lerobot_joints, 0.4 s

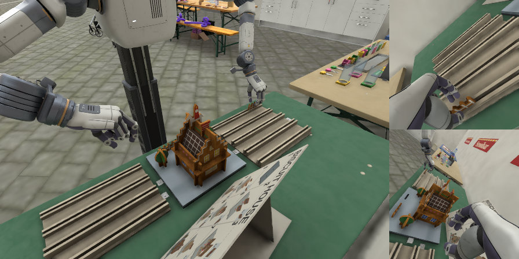R joints 28 67 -33 101 113 -63 -63, 477 -286 274, 6 21 -98, 25 94 22, 32, tips 15 23 124, 23 70 126, 7 70 126, -10 40 66, -21 39 60. L joints 6 83 -66 108 -18 -25 103, 340 427 50, 0 0 -100, -100 0 0, 25, tips 15 -26 124, 24 -66 125, 7 -66 125, -10 -40 66, -21 -39 60. Torso joints 840. Base. Camera 914 -356 618, -64 44 -63, 59 81 -4
{"right_j1.pos": 27.5, "right_j2.pos": 67.0, "right_j3.pos": -32.8, "right_j4.pos": 100.8, "right_j5.pos": 112.5, "right_j6.pos": -62.9, "right_j7.pos": -63.1, "right_grip.pos": 33, "right_thumb_x.pos": 14.9, "right_thumb_y.pos": 23.2, "right_thumb_z.pos": 124.3, "right_index_x.pos": 23.4, "right_index_y.pos": 69.8, "right_index_z.pos": 125.6, "right_middle_x.pos": 6.7, "right_middle_y.pos": 70.1, "right_middle_z.pos": 125.7, "right_ring_x.pos": -10.0, "right_ring_y.pos": 40.3, "right_ring_z.pos": 65.9, "right_little_x.pos": -21.2, "right_little_y.pos": 39.2, "right_little_z.pos": 59.5, "left_j1.pos": 5.5, "left_j2.pos": 82.6, "left_j3.pos": -66.0, "left_j4.pos": 108.2, "left_j5.pos": -18.2, "left_j6.pos": -25.5, "left_j7.pos": 103.5, "left_grip.pos": 26, "left_thumb_x.pos": 14.9, "left_thumb_y.pos": -26.4, "left_thumb_z.pos": 124.1, "left_index_x.pos": 23.9, "left_index_y.pos": -66.5, "left_index_z.pos": 125.3, "left_middle_x.pos": 6.6, "left_middle_y.pos": -66.0, "left_middle_z.pos": 125.2, "left_ring_x.pos": -9.9, "left_ring_y.pos": -40.3, "left_ring_z.pos": 65.8, "left_little_x.pos": -21.1, "left_little_y.pos": -39.3, "left_little_z.pos": 59.5, "t1.pos": 840.1, "forward.pos": 0.0, "left.pos": 0.0, "turn_left.pos": 0.0}

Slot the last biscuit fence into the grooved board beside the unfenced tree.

{"right_j1.pos": 27.6, "right_j2.pos": 67.1, "right_j3.pos": -32.8, "right_j4.pos": 100.8, "right_j5.pos": 112.5, "right_j6.pos": -63.0, "right_j7.pos": -63.1, "right_grip.pos": 34, "right_thumb_x.pos": 15.0, "right_thumb_y.pos": 23.3, "right_thumb_z.pos": 124.3, "right_index_x.pos": 23.2, "right_index_y.pos": 70.6, "right_index_z.pos": 125.5, "right_middle_x.pos": 6.7, "right_middle_y.pos": 70.1, "right_middle_z.pos": 125.8, "right_ring_x.pos": -10.0, "right_ring_y.pos": 40.4, "right_ring_z.pos": 65.7, "right_little_x.pos": -20.9, "right_little_y.pos": 39.1, "right_little_z.pos": 59.5, "left_j1.pos": 7.7, "left_j2.pos": 79.5, "left_j3.pos": -69.7, "left_j4.pos": 104.9, "left_j5.pos": -23.3, "left_j6.pos": -26.4, "left_j7.pos": 107.7, "left_grip.pos": 14, "left_thumb_x.pos": 15.0, "left_thumb_y.pos": -30.4, "left_thumb_z.pos": 124.0, "left_index_x.pos": 24.0, "left_index_y.pos": -58.9, "left_index_z.pos": 125.4, "left_middle_x.pos": 6.6, "left_middle_y.pos": -58.4, "left_middle_z.pos": 125.2, "left_ring_x.pos": -10.0, "left_ring_y.pos": -40.4, "left_ring_z.pos": 65.1, "left_little_x.pos": -21.6, "left_little_y.pos": -39.3, "left_little_z.pos": 59.6, "t1.pos": 839.6, "forward.pos": 0.0, "left.pos": 0.1, "turn_left.pos": 0.0}
